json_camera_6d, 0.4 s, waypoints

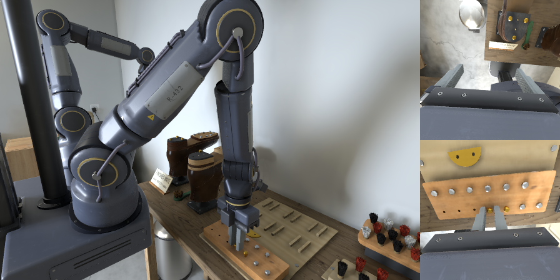R 72 280 602, 0 96 26, 62 21 -76, 17. L -269 -132 977, 0 96 27, 63 20 -75, 110. Base. Camera 473, 0 -96 -27
{"right": {"position": [0.072, 0.280, 0.602], "rotation": [0.783, -0.167, 0.600, 0.622, 0.205, -0.755], "gripper": 0.017}, "left": {"position": [-0.269, -0.132, 0.977], "rotation": [0.776, -0.169, 0.607, 0.630, 0.204, -0.749], "gripper": 0.110}, "base": [0.000, 0.000, 0.000]}

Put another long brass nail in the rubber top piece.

{"right": {"position": [0.071, 0.276, 0.601], "rotation": [0.783, -0.168, 0.599, 0.622, 0.205, -0.756], "gripper": 0.000}, "left": {"position": [-0.269, -0.132, 0.977], "rotation": [0.776, -0.169, 0.607, 0.630, 0.204, -0.749], "gripper": 0.110}, "base": [0.000, 0.000, 0.000]}
